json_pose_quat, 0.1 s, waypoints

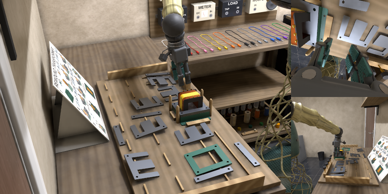R 651 -227 115, -14 4 -99, -25 -97 -1, 47. Camera 1353 738 728, -41 -76 -51, -86 50 -5
{"arm": {"position": [0.651, -0.227, 0.115], "rotation": [0.013, -0.989, 0.125, 0.074], "gripper": 0.047}}

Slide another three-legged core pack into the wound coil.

{"arm": {"position": [0.654, -0.262, 0.094], "rotation": [0.012, -0.988, 0.122, 0.090]}}
